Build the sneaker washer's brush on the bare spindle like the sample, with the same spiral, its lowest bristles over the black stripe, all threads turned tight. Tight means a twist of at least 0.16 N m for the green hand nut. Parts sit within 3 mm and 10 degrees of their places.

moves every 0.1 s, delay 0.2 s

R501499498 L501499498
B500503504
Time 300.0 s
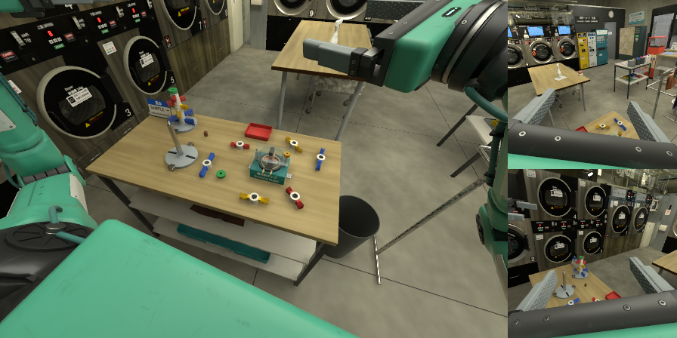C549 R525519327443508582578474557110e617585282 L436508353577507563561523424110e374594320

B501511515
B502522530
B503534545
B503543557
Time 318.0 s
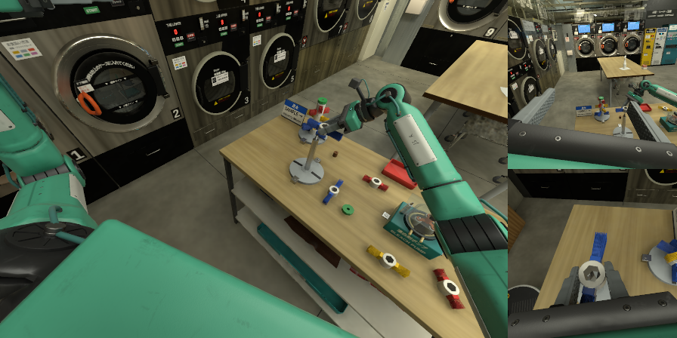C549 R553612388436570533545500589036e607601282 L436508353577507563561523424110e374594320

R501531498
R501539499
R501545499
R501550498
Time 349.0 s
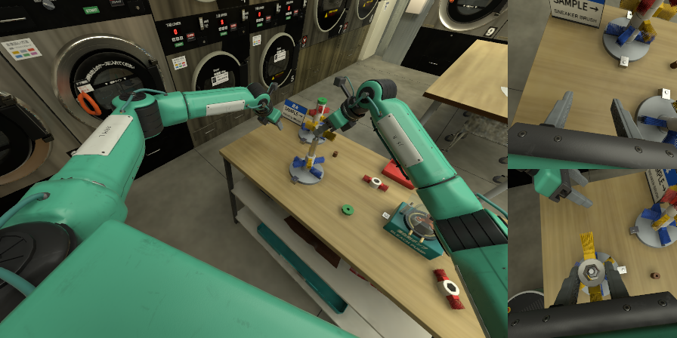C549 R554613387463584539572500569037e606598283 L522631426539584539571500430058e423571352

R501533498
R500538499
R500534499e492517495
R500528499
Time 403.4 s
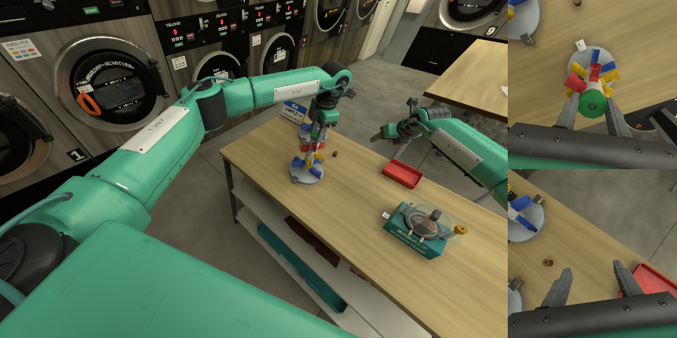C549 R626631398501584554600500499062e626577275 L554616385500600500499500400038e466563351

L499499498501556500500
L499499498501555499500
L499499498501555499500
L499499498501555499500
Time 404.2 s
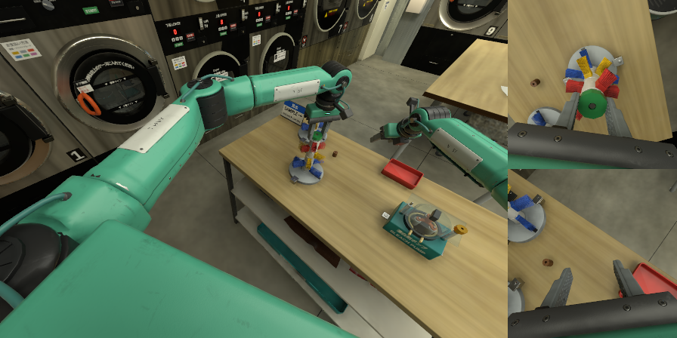C549 R626631398501584554600500499062e626577275 L554616385499600500400499502038e466562351

L499499498500555499500
L499499498500555499500
L498499498500544499500
L498499498500523499500
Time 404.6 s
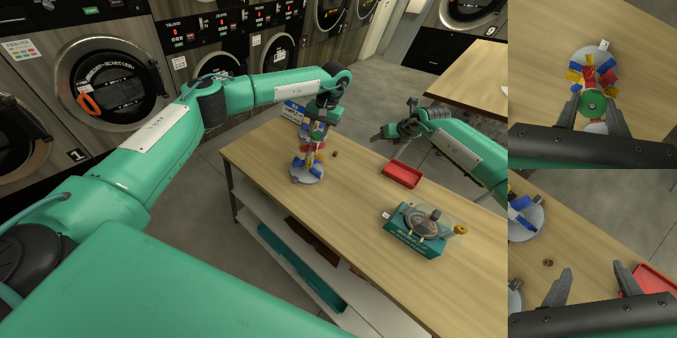C549 R626631398501584554600500499062e626577275 L554616385499600500430500572038e466562351

hold
hold
L499499498500500500513
hold
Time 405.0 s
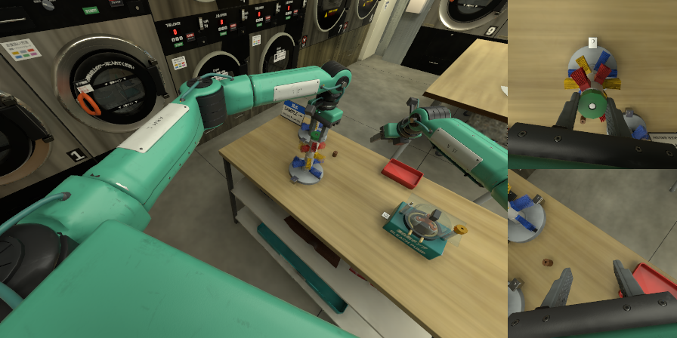C549 R626631398501584554600500499062e626577275 L554616385500600500446500584041e466562351

hold
hold
L498499500500496499500
L498499499500478500500
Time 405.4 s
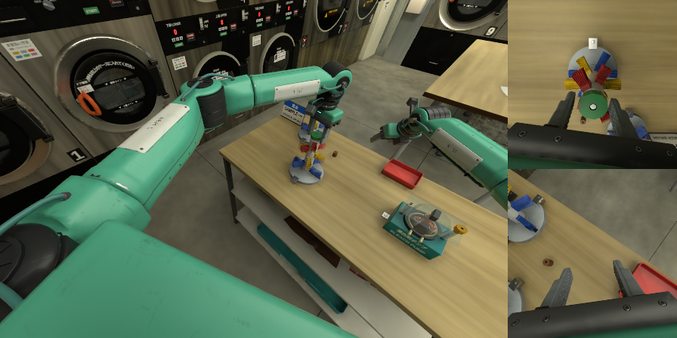C549 R626631399501584554600500499062e626577275 L554616385499600500446500584051e467562351

L499499499500458500500
L500499498500448500500
L499499499500446500500
L498499499499446500500
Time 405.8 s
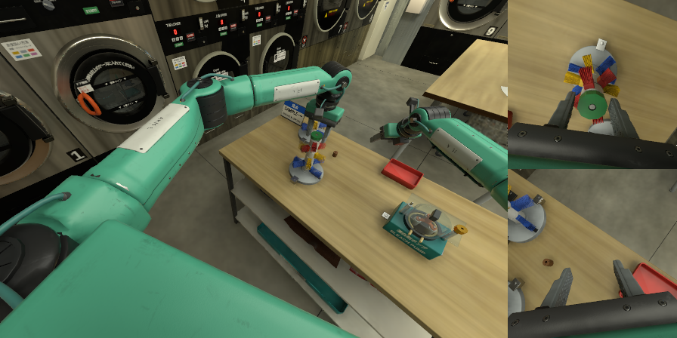C549 R626631399501584554600500499062e626577275 L554616385500600500413500549051e466562351

L499499499499445499500
L499499499500445499500
L499499499500445500500
L499499499500445500500
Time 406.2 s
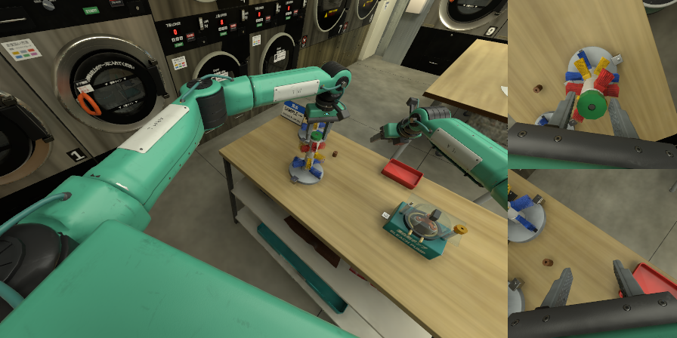C549 R626631399501584554600500499062e626577275 L554616385500600500404500473051e466562351

L499499499500445500500
L499499499499446500500
L499499499499446500500
L499499499500445500500
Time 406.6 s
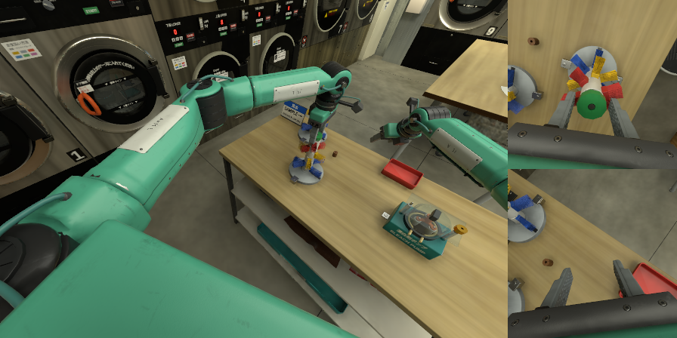C549 R626631399501584554600500499062e626577275 L554616385500600500451500413051e466563351

L498499499500445500500
L498499499500445500500
L499499499500446500500
L499499499500446500500
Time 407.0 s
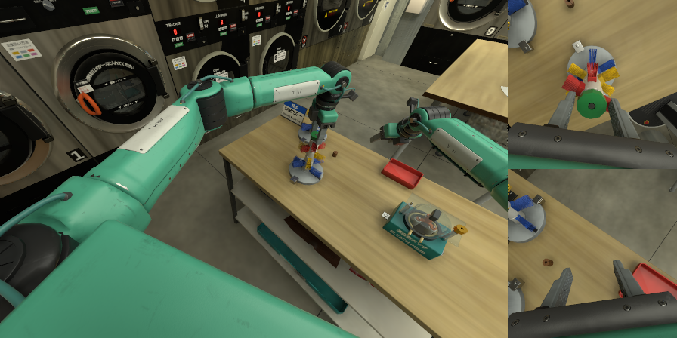C549 R626631399501584554600500499062e626577275 L554616385500600500528500404051e466563351

L499499499500445500500
L499499499500445500500e503507498
L499499499500445500500
L499499499499446500500
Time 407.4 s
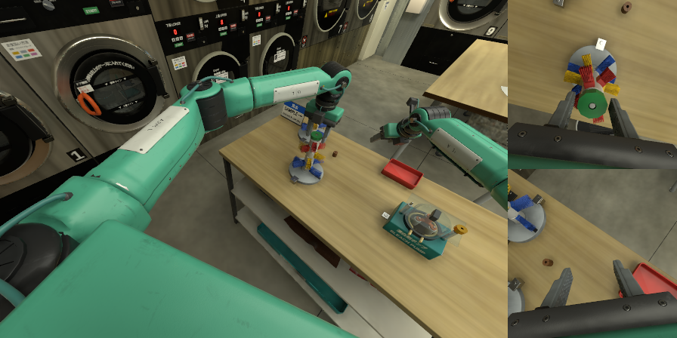C549 R626631399501584554600500499062e626577275 L554616385500600500587500451051e466564351

L499498499500446500500
L499499499500445500500
L498499499500448500500
L498499499500467500500
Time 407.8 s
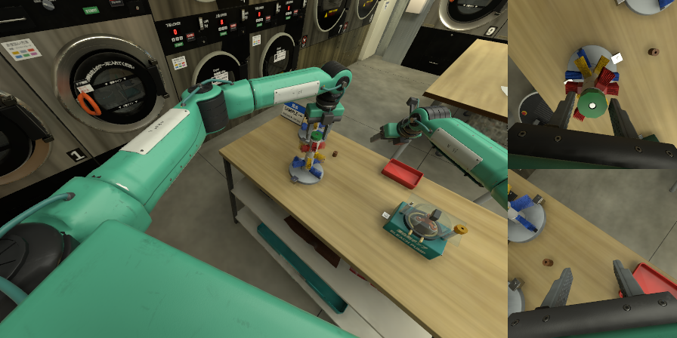C549 R626631399501584554600500499062e626577275 L554616385500600500593500536051e466565351

L499499499500487500500
L499499499
hold
L498499499500501500460
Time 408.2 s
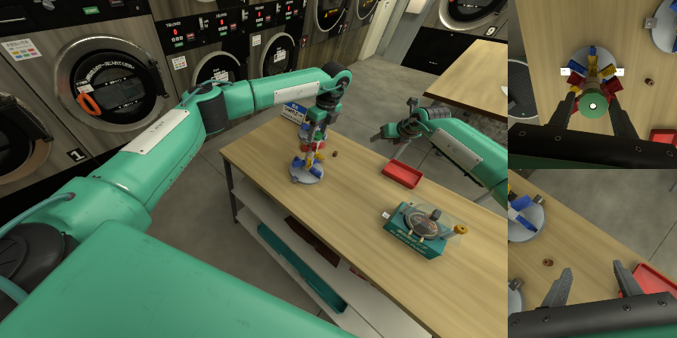C549 R626631399501584554600500499062e626577275 L554616385500600500584500554051e467566351

L499499499500501499460
L499499499500500499460
L498499499500500500490
L498499499500504500490
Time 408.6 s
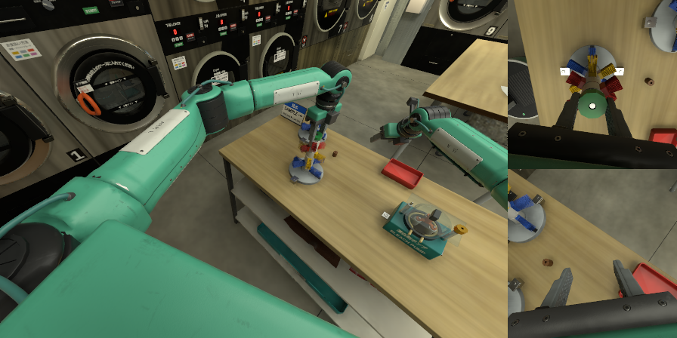C549 R626631399501584554600500499062e626577275 L554616385500600500584500554038e466566351

L498499499500522500490
L498499499500541500500
L498499499501552500500
L498499499501554500500
